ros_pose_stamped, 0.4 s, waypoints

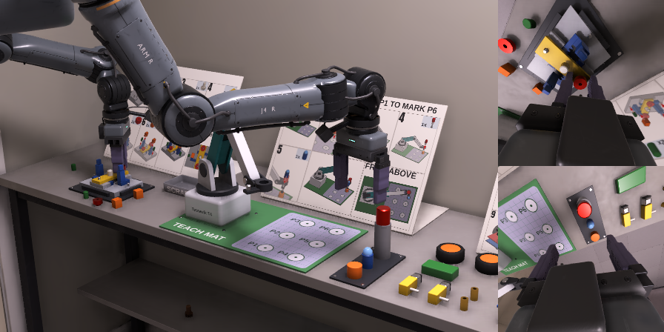R 538 -385 163, 0 0 -100, 0 -100 0, 94. L 418 361 53, 0 0 -100, 68 73 0, 32. Base. Camera -559 -1399 732, 59 74 -33, 77 -63 -3
right_pose: {position: {x: 0.5375, y: -0.3854, z: 0.1631}, orientation: {x: -1.000, y: 0.000, z: 0.000, w: 0.000}}
right_gripper: {position: 0.0940}
left_pose: {position: {x: 0.4183, y: 0.3607, z: 0.0531}, orientation: {x: -0.367, y: -0.930, z: 0.000, w: 0.002}}
left_gripper: {position: 0.0315}
base: {forward: 0.0000, left: 0.0000, turn_left: 0.000}

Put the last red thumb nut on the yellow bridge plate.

right_pose: {position: {x: 0.5376, y: -0.3854, z: 0.1632}, orientation: {x: -1.000, y: 0.000, z: 0.000, w: 0.000}}
left_pose: {position: {x: 0.4108, y: 0.3548, z: 0.0927}, orientation: {x: -0.366, y: -0.931, z: 0.000, w: 0.002}}
base: {forward: -0.0002, left: -0.0001, turn_left: 0.000}
